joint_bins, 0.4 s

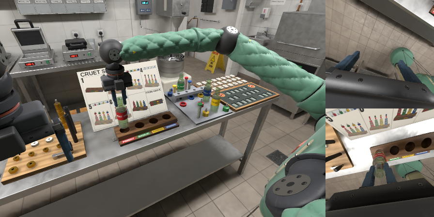R joints 114 -6 -98 71 -65 88 -92, 725 338 1040, 0 0 -100, -22 -98 0, 27. L joints 36 121 -19 115 121 -97 12, 440 647 1144, 0 0 -100, 0 -100 0, 110. Torso joints 494. Base. Camera 142 589 1402, 65 -54 -54, -64 -77 0

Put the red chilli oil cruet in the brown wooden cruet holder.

127 127 127 128 127 127 129 0 128 128 128 128 128 128 128 255 128 128 128 128
